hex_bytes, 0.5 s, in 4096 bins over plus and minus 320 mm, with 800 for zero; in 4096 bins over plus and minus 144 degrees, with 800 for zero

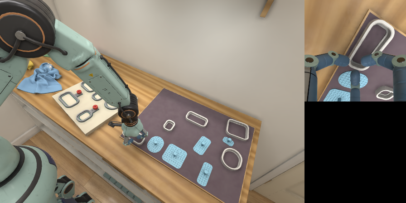R -60 676 398, 4 100 7, 55 -8 83, 23, tips 0 -20 133, 17 10 133, -17 10 132. Base. Camera 1551, 3 72 69, 100 -4 0

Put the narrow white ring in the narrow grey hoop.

8068048D58008017F9D51800800800800800800800800800800800800
